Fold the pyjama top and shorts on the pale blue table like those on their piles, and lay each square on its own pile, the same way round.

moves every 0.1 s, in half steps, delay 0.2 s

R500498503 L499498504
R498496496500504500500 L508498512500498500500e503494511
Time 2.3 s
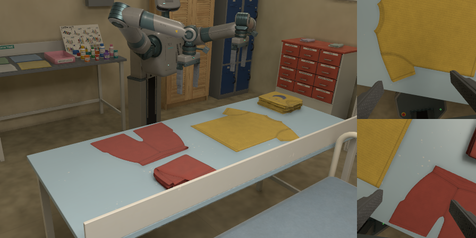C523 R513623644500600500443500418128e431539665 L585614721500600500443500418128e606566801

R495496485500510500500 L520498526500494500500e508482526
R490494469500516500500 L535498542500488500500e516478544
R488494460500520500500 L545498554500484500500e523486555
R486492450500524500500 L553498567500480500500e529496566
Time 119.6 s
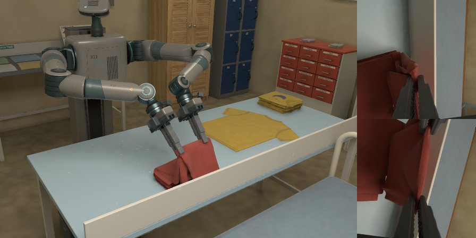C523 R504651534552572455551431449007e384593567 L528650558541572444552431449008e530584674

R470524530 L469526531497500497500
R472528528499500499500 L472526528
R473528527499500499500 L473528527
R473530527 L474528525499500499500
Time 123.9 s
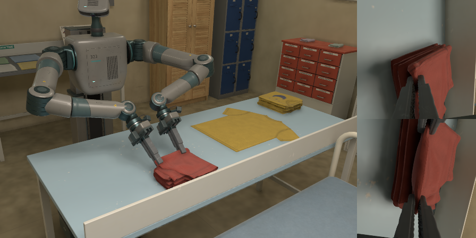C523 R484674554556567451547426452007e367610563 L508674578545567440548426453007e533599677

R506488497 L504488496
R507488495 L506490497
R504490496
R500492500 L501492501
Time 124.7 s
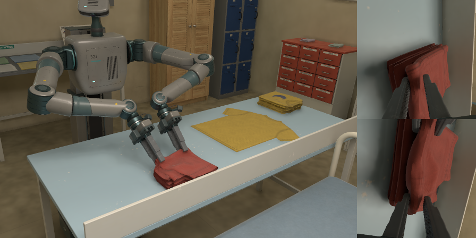C523 R485672554556567451547426453026e368609563 L509672577544566440547425453026e533598677

R476486524 L474486525
R472482528 L472482528
R468476533 L468476533
R466472534 L468472533
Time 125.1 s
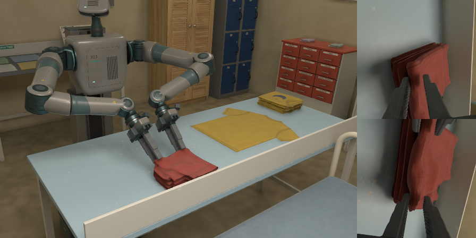C523 R482670556556567451547426453026e366608563 L506670580544566440547425453026e533597677

R474476525 L474476525
hold
hold
hold
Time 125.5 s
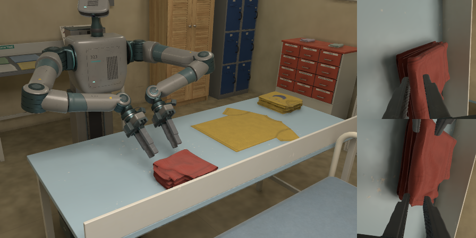C523 R478667561556567451547426453026e363607562 L502667585544566439547425453026e533595677

hold
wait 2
R497496503 L499496501
hold
hold
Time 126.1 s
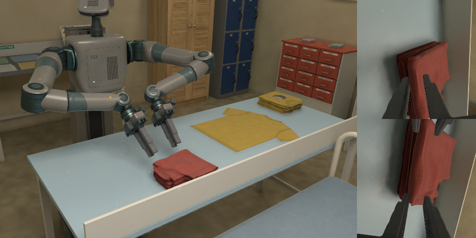C523 R477666561556567451547426453026e363607562 L501667585544566440547425453026e533595677

L499498501
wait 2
R497482506504500504504e504478498 L496482504504500504504
R493464507509500508500e507460498 L492464509507500507500
R489440512513502512500e508434497 L489440512513502512500
R487426515516502515500 L485426516516502515500
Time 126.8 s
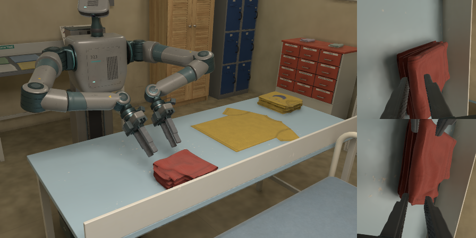C523 R477666561555568452548427452030e363606562 L501666585544567440548426452030e533595677

R484414518519502517500 L482414516519504517500
R484408518519504520500 L481408518521504519500
R483408519519504520500 L481408518521504519500e500424518
R485410519519504520500 L483410519519502520500
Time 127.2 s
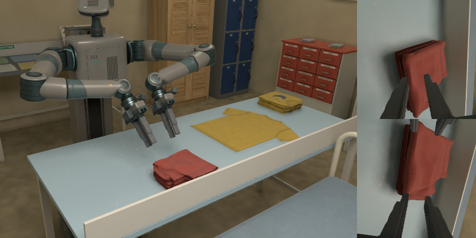C523 R475655563549576457553435445030e363595561 L499655587538575446552434445030e534586679

R485420519518502516500 L484420518516502518500
R487432515515502513500 L485432514515502516500
R491454510510502509500 L489454509
hold
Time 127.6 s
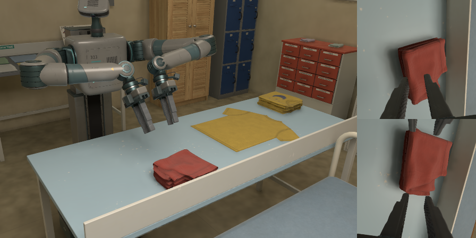C523 R473641566541584465557446438030e365583562 L497641590529584454557446438030e534574682

hold
hold
hold
R483502507501500501500 L491500519504500501500
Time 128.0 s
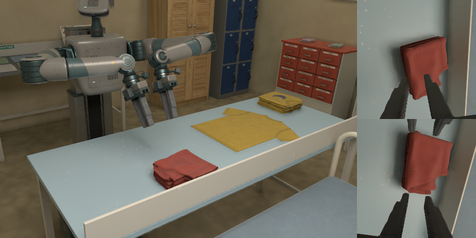C523 R472637567538587467559450436030e366579563 L496637590526586456559450436030e534571683

R465506512504502504500 L482506535507500504500
R444512517508502510500 L473510554512502505500
R433514520509504511500 L467514567513502506500
R423516525512504514500 L462516578515504508500
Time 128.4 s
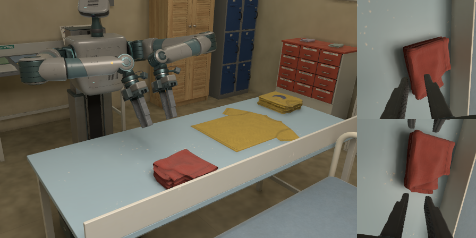C523 R470638567537587468559452435030e365580563 L495638593525587458559452435030e534571684

R416518527512504514500e454498494 L458518586516504509500e509498519
R407520529515504516500 L455520594518504510500e509500519
R401522532515506516500 L450522600520502510500e511500518
R395522532516506518500 L447522606522504512500e509504517
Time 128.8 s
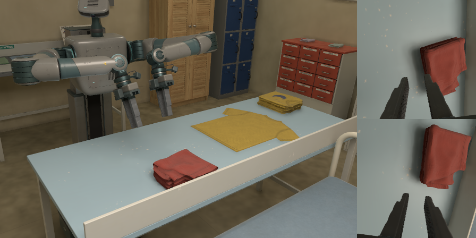C523 R458641571530591473561460431030e359580562 L489641605521591465559459431030e536571687

R391524534516506518500 L445524609523504513500e509504517
R390524535518506519500 L446524610523504513500e509506517
R390524535518506519500 L445524612523504513500e508504515
R391524534518506519500 L446522610523504513500
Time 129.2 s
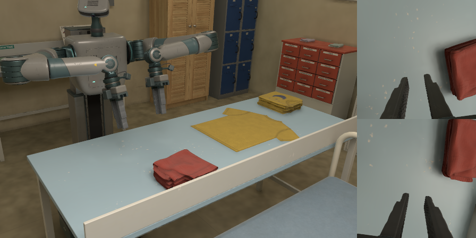C523 R442644576522596480561471427030e349580561 L481644621515596474560471426030e537570690

R394522534518506519500 L448522609522504512500
R398522532516506518500 L450522603522504512500
R404520532515506516500 L451520599520504510500
R411518530514504515500 L455518592519502512500
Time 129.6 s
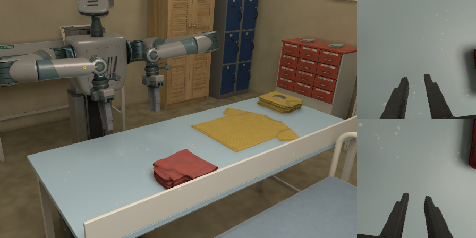C523 R426648581512599489561484422030e339581561 L473648637508599486560483422030e539571692

R419516527514504515500 L459516584518502510500
R429514525512504514500 L466514574515502508500e503508503
R440512522509504511500 L471512562513502506500
R458506516506502508500 L480508544
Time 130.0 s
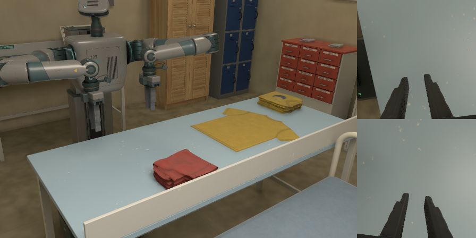C523 R412651586504600496560494420030e330583562 L467651651503600495559495420030e540573693

hold
L495500512
hold
hold
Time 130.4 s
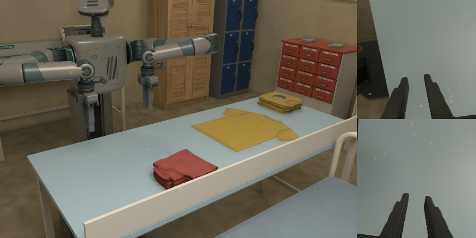C523 R406653588500600500559500419030e325584563 L464652658501600500559499419030e540574693

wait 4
L501500501
hold
L500500503
hold
hold
B500502500
B500506500
B499513500
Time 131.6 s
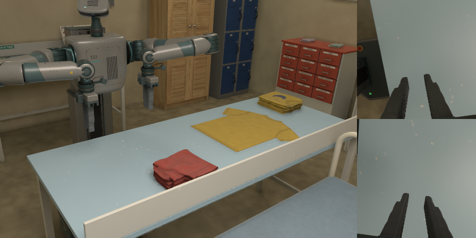C523 R406653588500600500559500419030e325584563 L464653658500600500559500419030e540574693

R502498504 B499521500
B498529500
B498536500
B498542500
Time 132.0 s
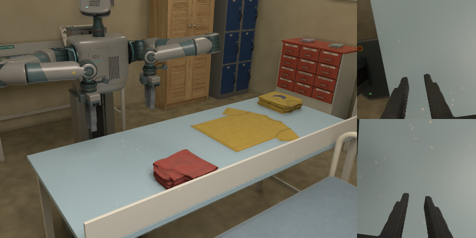C523 R409653590500600500559500419030e329584566 L467653661501600500559500419030e543574696

B498548500
B497553500
B496559500
B496563500
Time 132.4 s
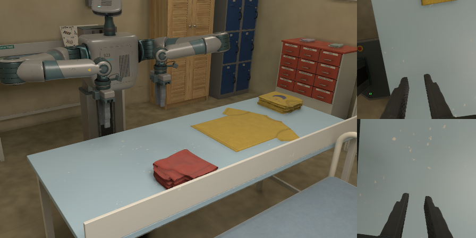C523 R423653601500600500559500419030e342584576 L481653671501600500559500419030e557574707

B496567500
B496570501
B496573501
B496574500
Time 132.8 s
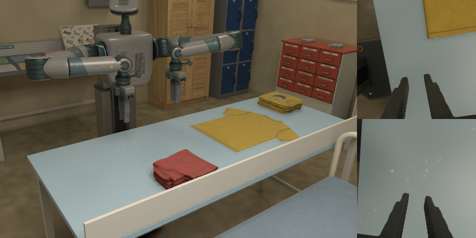C523 R443653618500600500559500419030e362584593 L501653688501600500559500419030e577574723

B496575500
B496576500
B496576500
B496574500
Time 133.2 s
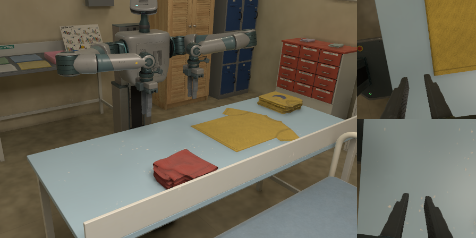C523 R467653637500600500559500419030e386584612 L525653707500600500559500419030e601574742

B496572501
B496570501
B497567500
B497562500
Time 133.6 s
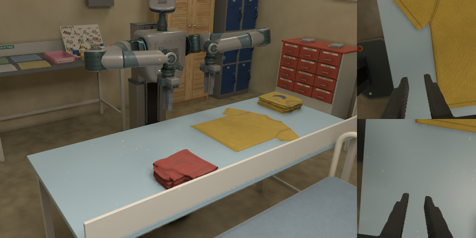C523 R491653657500600500559500419030e410584631 L549653727500600500559500419030e625574762

B497558500
B497553500
B497547500
B498541500
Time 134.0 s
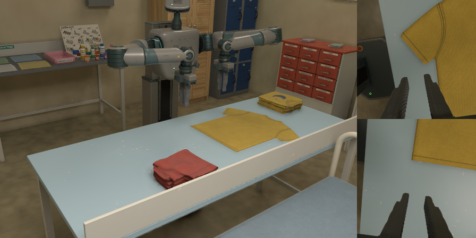C523 R512653673500600500559500419030e431584648 L570653743500600500559500419030e646574778

B498534500
B499528500
B499520500
B499513500
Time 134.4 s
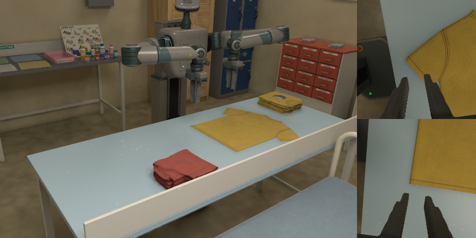C523 R526652684500600500559500419030e445584659 L584653755500600500559500419030e660574789

B499506500
hold
hold
hold
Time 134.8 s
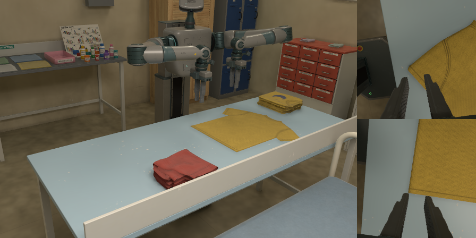C523 R531653688499600500559500419030e450584663 L589653759500600500559500419030e664574793

hold
hold
R499514501 L499514501
R497530500 L496532502
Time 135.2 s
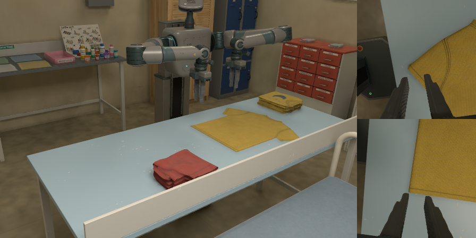C523 R530653688500600500559500419030e450584663 L588653758500600500559500419030e664574793

R494552500 L494552500
R494566500 L494566500
R493578499 L493578499
R493584499 L492586500e497568479
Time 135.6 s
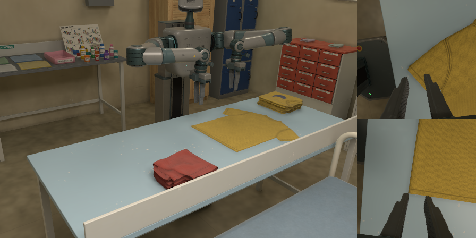C523 R530656688500600500559500419030e450587663 L588656758500600500559500419030e664577792

R493588499 L490590499e500570482
R493590499 L493590499e498568485
R493588499 L493588499
R494582497 L493582499
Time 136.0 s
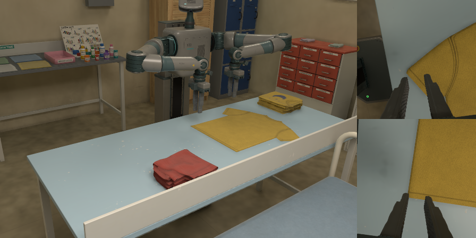C523 R529669687500600500559500419030e449594662 L587669758500600500559500419030e664587789

R494572497 L492572500499500501500
R496558499 L494560500
R497538500 L496540502
R499520501
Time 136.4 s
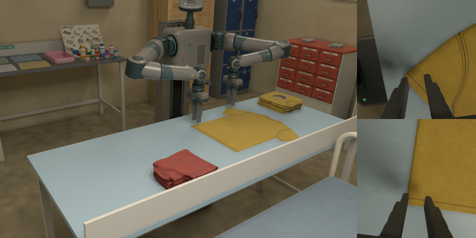C523 R528682687500600500559500419030e448601663 L586682757500600500559500419030e663597786

hold
hold
L500500503
hold
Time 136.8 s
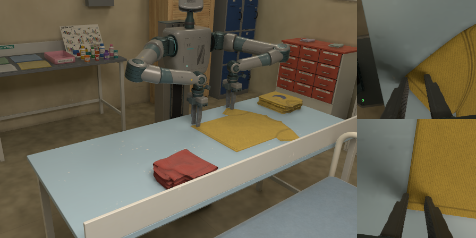C523 R528688686500600500559500419030e448604663 L585688757500600500559500419030e663602786

hold
R500500503 L500500503
R500502503 L499502501
R500506503 L499504501
R500506503 L499506501
R499506501 L500506503
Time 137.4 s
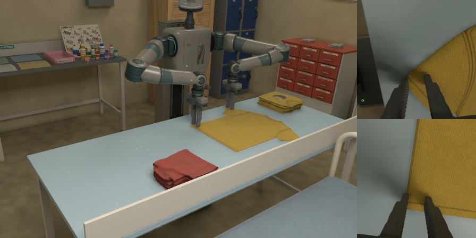C523 R528688686500600500559500419030e448604663 L585688757500600500559500419030e663602787

R499506501 L500506503
R499506501 L500506503
R500506503 L500506503
R500508503
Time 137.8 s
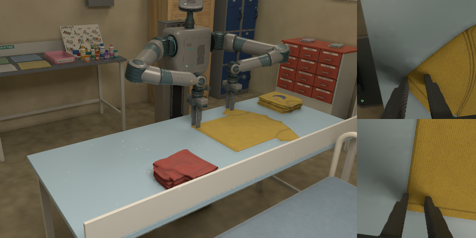C523 R528689686500600500559500419030e448605663 L585689757500600500559500419030e663603787

hold
R499506501
R499504501
hold
hold
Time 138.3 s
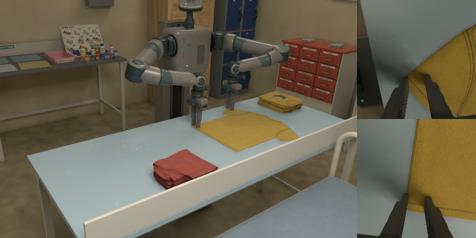C523 R528689686500600499559499419030e448605663 L585689757500600500559500419030e663603787

R500504500500500500494 L501502501500500500494
R501504499 L504502498
R503504497501500501490 L504504496500500500494
R504504496 L505504494
R505504494501500501493 L505502494501500499494
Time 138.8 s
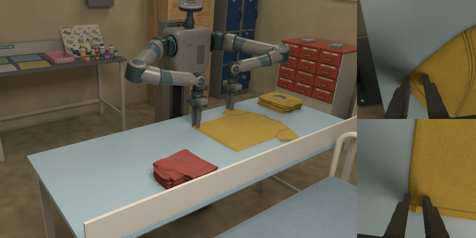C523 R528689686500600499559499419018e448605663 L586689757500600499559500419019e663603787

R507504493 L507502493
R505504494500500500494 L507504493500500500494
R505504494500500500494 L507504493500500500494
R504504496 L505504494500500500495
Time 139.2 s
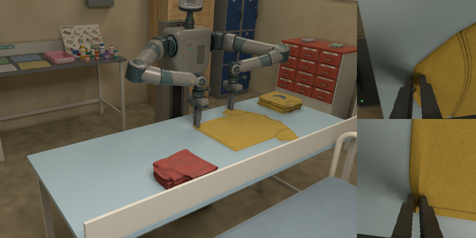C523 R529689685500600500559500420004e449605663 L586689756500600500559500419004e663603787

hold
hold
hold
hold
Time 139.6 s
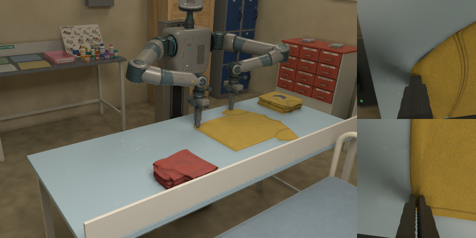C523 R530689684500600500559500420004e449605663 L587689755500600500559500419000e663603787

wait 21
L500498500500500500510
L501494501499500499520
L501492501
L499490501499500499520
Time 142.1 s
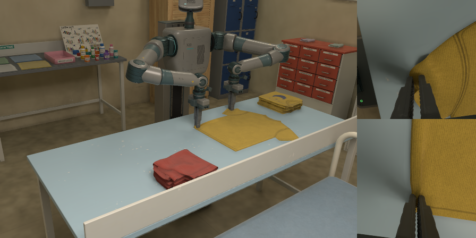C523 R530689684500600500559500420004e450605663 L587689755500600500559500419020e663603787

L494490503
L488490505500498500500
hold
hold
